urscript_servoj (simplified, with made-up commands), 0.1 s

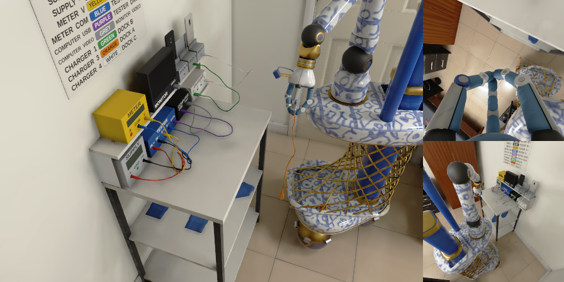R joints -41 -5 1 129 19 35 139, 318 294 1016, 16 39 -91, -32 -85 -42, 3, tips 0 -8 145, 10 3 146, -10 4 146. Torso joints 495. Base. Camera 467 1266 1749, 11 -73 -67, -99 -11 -4
servoj([-0.7147, -0.0955, 0.0157, 2.2552, 0.3282, 0.6144, 2.4345])
rq_move(249)
set_thumb([0.000, -0.008, 0.145])
set_index([0.010, 0.003, 0.146])
set_middle([-0.010, 0.004, 0.146])
set_torso([0.495])
set_base([0.000, 0.000, 0.0000])

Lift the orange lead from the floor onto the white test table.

servoj([-0.7125, -0.0832, 0.0167, 2.2692, 0.3408, 0.5901, 2.4179])
rq_move(255)
set_thumb([0.000, -0.006, 0.144])
set_index([0.003, 0.002, 0.143])
set_middle([-0.004, 0.002, 0.143])
set_torso([0.515])
